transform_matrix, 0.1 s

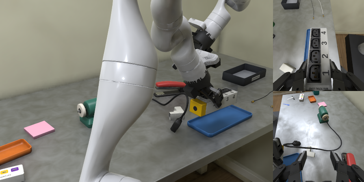R 560 -163 176, 7 65 -76, 99 -11 0, 63. L 393 -162 115, 9 -60 -79, -99 -15 0, 50. Camera -302 483 546, 81 -43 -40, -47 -88 0
right matrix: 0.085 0.994 0.072 0.560 0.753 -0.111 0.649 -0.163 0.653 -0.001 -0.758 0.176; gripper: 0.063
left matrix: 0.121 -0.989 0.089 0.393 -0.784 -0.151 -0.602 -0.162 0.608 0.003 -0.794 0.115; gripper: 0.050

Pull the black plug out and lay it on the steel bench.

right matrix: 0.099 0.991 0.091 0.570 0.750 -0.135 0.648 -0.166 0.654 0.004 -0.756 0.183
left matrix: 0.126 -0.987 0.101 0.408 -0.779 -0.161 -0.606 -0.203 0.615 -0.003 -0.789 0.105; gripper: 0.040
